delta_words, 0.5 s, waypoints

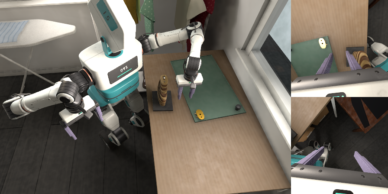R -276 774 406, 0 100 0, -75 0 -66, 128. L 210 893 661, -1 100 0, -99 -1 -12, 55. Base. Camera 1866, -1 80 59, 100 2 0

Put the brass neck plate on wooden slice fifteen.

L right 108 down 114 near 26 ccw 4 tipright 1 close 3
